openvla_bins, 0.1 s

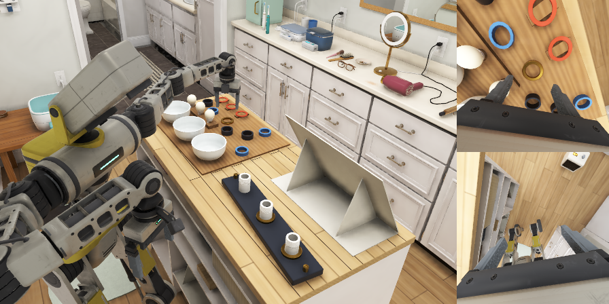R -166 227 873, 0 83 55, -44 50 -75, 110. L -5 -210 1748, 0 84 55, 97 13 -20, 78. Base. Camera 881, 0 -83 -55

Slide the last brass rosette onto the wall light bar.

128 128 128 128 128 128 255 128 128 129 128 128 128 181 128 128 128
